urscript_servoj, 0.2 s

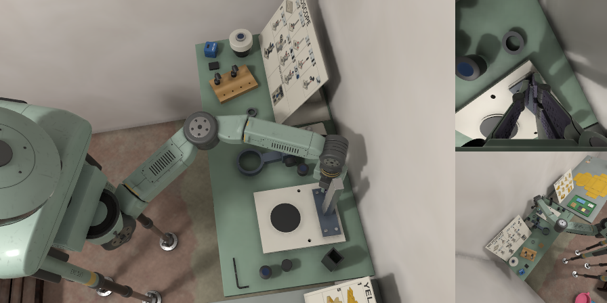R joints -60 100 97 66 74 85 -79, 806 275 49, 5 -8 -100, 96 -27 7, 4. Torso joints 600. Base. Camera 708 -187 1295, -18 39 -90, 97 21 -10
servoj([-1.0543, 1.7529, 1.6918, 1.1588, 1.2834, 1.4778, -1.3807])
rq_move(246)
set_torso([0.600])
set_base([0.000, 0.000, 0.0000])

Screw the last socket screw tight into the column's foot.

servoj([-1.0581, 1.7393, 1.6734, 1.1631, 1.3020, 1.4873, -1.0964])
rq_move(224)
set_base([0.000, 0.000, -0.0003])
